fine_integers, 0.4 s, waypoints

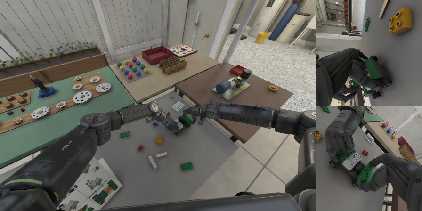R 511 -227 845, -1 0 -100, 82 58 -1, 58, tips 13 6 105, 19 78 107, 5 76 105, -9 35 47, -18 35 42. L 489 -131 804, 30 -54 -79, 87 50 0, 42, tips 13 -1 104, 13 -75 105, 6 -37 61, -9 -34 54, -18 -33 49. Base. Head -4 49. Camera 133 -8 1431, 65 -5 -75, -7 -100 0
51125,-22688,84541,-14365,-27796,75,5800,1269,640,10475,1944,7770,10717,506,7630,10514,-882,3499,4689,-1843,3505,4239,48857,-13106,80436,12718,21919,-4409,4219,1290,-113,10403,1298,-7535,10499,558,-3650,6113,-859,-3422,5424,-1804,-3288,4909,0,0,0,-742,8521

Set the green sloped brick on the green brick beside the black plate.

53655,-21873,84021,-15602,-27089,52,4237,1501,4264,9613,1856,6546,10866,505,5263,10015,-853,3472,4712,-1783,3411,4326,48838,-13078,80452,12615,21962,-4379,4002,1273,-251,10414,1297,-7405,10507,559,-3651,6124,-863,-3423,5438,-1773,-3291,4911,-3,-6,-6,-742,8521
